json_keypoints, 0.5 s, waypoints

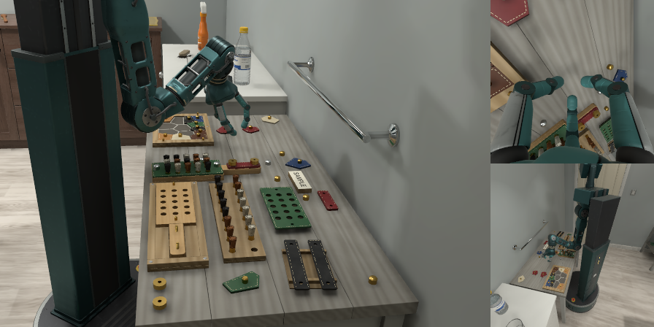R 209 303 68, 37 17 -91, 89 -34 30, 33, tips 0 -25 152, 22 12 152, -21 12 152. Base. Camera 821 -853 576, -40 81 -43, 89 46 5
{"arm": {"points": [164.7, 283.1, 178.1, 185.5, 312.0, 60.5, 232.6, 294.2, 76.4], "thumb": [0.0, -24.6, 152.3], "index": [21.6, 12.5, 152.3], "middle": [-21.3, 12.3, 152.4]}, "base": [0.0, 0.0, 0.000]}

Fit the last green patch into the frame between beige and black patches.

{"arm": {"points": [335.9, 234.3, 153.2, 392.7, 262.1, 47.9, 432.3, 262.8, 82.6], "thumb": [0.0, -24.7, 152.3], "index": [21.8, 12.4, 152.3], "middle": [-21.0, 12.1, 152.4]}, "base": [0.0, 0.0, -0.001]}
